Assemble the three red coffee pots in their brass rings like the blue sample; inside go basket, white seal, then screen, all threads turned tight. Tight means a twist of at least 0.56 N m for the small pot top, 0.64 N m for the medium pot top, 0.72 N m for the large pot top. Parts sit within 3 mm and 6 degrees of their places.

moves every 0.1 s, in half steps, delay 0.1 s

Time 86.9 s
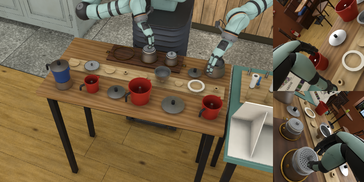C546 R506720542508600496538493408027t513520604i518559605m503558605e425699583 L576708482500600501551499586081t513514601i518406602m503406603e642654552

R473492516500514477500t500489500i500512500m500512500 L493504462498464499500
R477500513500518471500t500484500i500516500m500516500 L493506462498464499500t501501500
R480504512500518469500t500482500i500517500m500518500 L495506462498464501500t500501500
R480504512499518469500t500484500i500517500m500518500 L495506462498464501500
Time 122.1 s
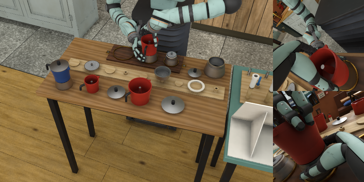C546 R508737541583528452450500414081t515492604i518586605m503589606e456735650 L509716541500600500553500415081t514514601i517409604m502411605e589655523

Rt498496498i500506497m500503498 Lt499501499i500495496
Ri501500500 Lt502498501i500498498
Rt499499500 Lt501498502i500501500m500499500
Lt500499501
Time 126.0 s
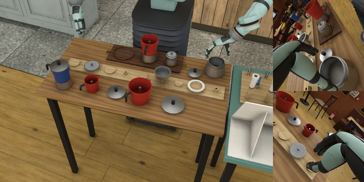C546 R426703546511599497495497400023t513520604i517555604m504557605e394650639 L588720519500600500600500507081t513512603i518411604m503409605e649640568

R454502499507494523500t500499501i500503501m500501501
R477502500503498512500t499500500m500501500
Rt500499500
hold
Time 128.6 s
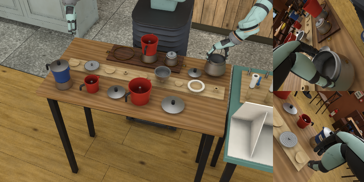C546 R419704545500600500498500400024t513521604i518557605m504558605e394651638 L588720518500600500600500507071t513501605i518417606m503418605e649640568

L493398504
L487394506
L473398508
L456410513
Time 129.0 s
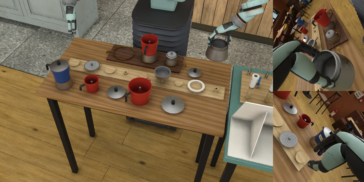C546 R419704545500600500498500400024t513521604i518557605m504558605e394651638 L583695520500600500600500507071t513501605i518417606m503418605e650635575

L433444521
L410476528
L401492530e478506444
L399496531t502481500
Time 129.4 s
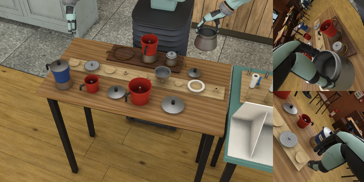C546 R419704545500600500498500400024t513521604i518557605m504558605e394651638 L567691524500600500600500507071t513501605i518417606m503418605e647636567

L399496531
L399496531
L399496533
L399496533
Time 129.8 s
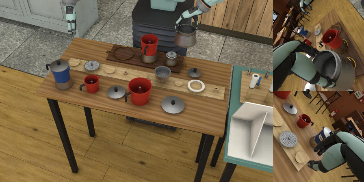C546 R419704545500600500498500400024t513521604i518557605m504558605e394651638 L541691532500600500600500507071t514501605i518417606m503418605e637637550

L399496531e419492425
L399496531t499481501
L401496530
L401496532
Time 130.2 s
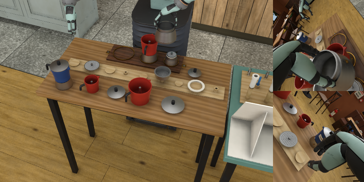C546 R419704545500600500498500400024t513521604i518557605m504558605e394650638 L519691538500600500600500507071t513501605i518417606m503418605e617635535

L401498532
L401498530
L401496530
R501496502 L401498530
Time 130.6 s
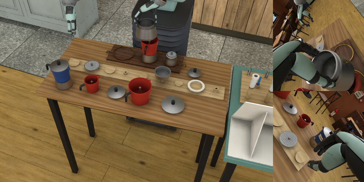C546 R419704545500600500498500400024t513521604i518557605m504558605e394650638 L499691543501600500600499507071t513501605i518417606m503418605e593633527

L402504530
L408512528
L431544522
L456576514
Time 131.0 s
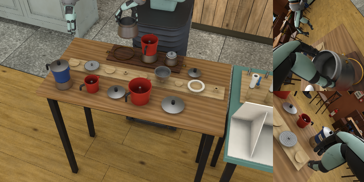C546 R418704545500600500498500400024t513521604i518557605m504558605e394650638 L478698550501600500600499507071t513501605i518417606m503418605e571636526

L479592508
L493590504
L499580502
L501566502e489550499
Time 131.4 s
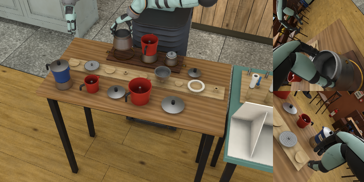C546 R419704545500600500498500400024t513521604i518557605m504558605e394650638 L476717550500600500600500507071t513501605i518417606m503418605e565651524

L502536501
hold
hold
hold
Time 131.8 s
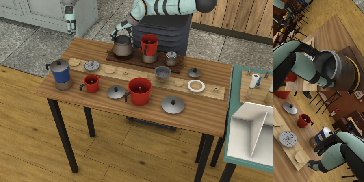C546 R419704545500600500498500400024t513521604i518557605m504558605e394650638 L476721550500600500600500507071t513501605i518417606m503418605e565654524

hold
hold
L504496501
hold
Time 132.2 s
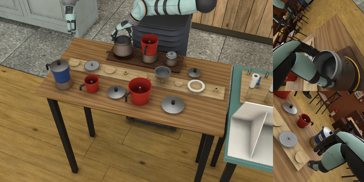C546 R419704545500600500498500400024t513521604i518557605m504558605e394650638 L476721550500600500600500507071t513501605i518417606m503418605e565654524

L504496501
hold
hold
hold
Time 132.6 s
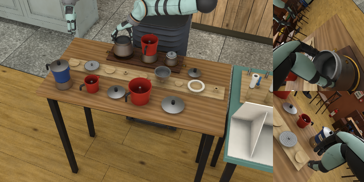C546 R419704545500600500498500400024t513521604i518557605m504558605e394650638 L476721550500600500600500507071t513501605i518417606m503418605e565654524

L502500501502500501500
L505506503504500501500
L505508503
L502510501
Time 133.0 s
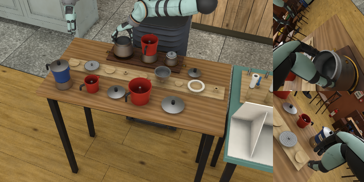C546 R419704545500600500498500400024t513521604i518557605m504558605e394650638 L476723550499600502600500507071t513501605i518417606m503418605e566656524

L502510501
L502508501
L502506501
L502504501
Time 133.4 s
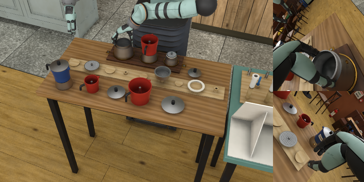C546 R419704545500600500498500400024t513521604i518557605m504558605e394650638 L476725550499600502600500507071t513501605i518417606m503418605e565658524

L502502501
hold
hold
hold
Le504520499
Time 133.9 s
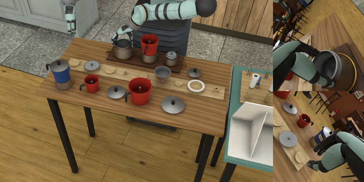C546 R419704545500600500498500400024t513521604i518557605m504558605e394650638 L476726550499600502600500507071t513501605i518417606m503418605e565659524

Le515556500
Le520582505
Le518590513
L503496503e514594519
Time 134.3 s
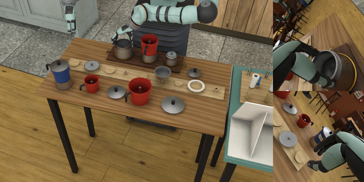C546 R419704545500600500498500400024t513521604i518557605m504558605e394650638 L476726550500600502600500507071t513501605i518417606m503418605e569674525

Le510594526
Le503576526
hold
hold
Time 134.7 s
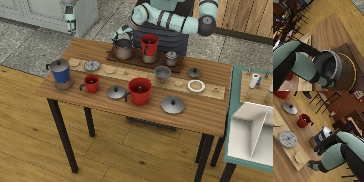C546 R419704545500600500498500400024t513521604i518557605m504558605e394650638 L476726550500600502600500507071t513501605i518417606m503418605e571689530

hold
L502496501t500488501i499506501m500505500
Lt500497500i500501500m500501500
Lt500501500i500499500m500499500
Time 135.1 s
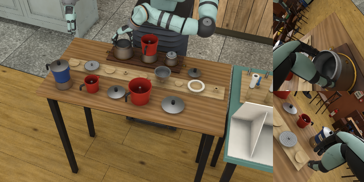C546 R419704545500600500498500400024t513521604i518557605m504558605e394650638 L476726550500600502600500507071t513502605i518417606m503418605e571689530

Lt500501500i500499500m500499500
Lt500502500i500498499m500498500
Lt500502500i500498499m500497500
Lt500507498i500491496m500492499
